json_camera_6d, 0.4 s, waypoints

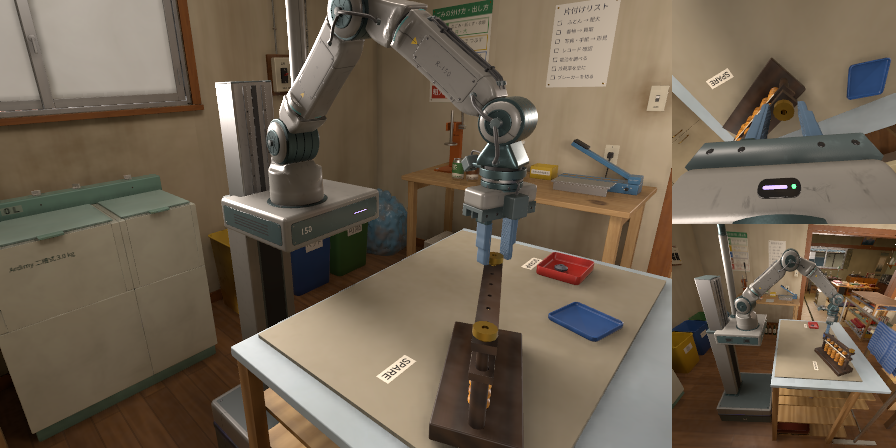R 273 52 698, 4 94 33, 93 -16 34, 39. Base. Camera 489, -4 -94 -33
{"arm": {"position": [0.273, 0.052, 0.698], "rotation": [-0.375, -0.290, 0.881, 0.926, -0.157, 0.342], "gripper": 0.039}, "base": [0.000, 0.000, 0.000]}

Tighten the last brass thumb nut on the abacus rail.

{"arm": {"position": [0.273, 0.052, 0.698], "rotation": [-0.979, -0.034, 0.201, 0.201, -0.327, 0.923], "gripper": 0.039}, "base": [0.000, 0.000, 0.000]}
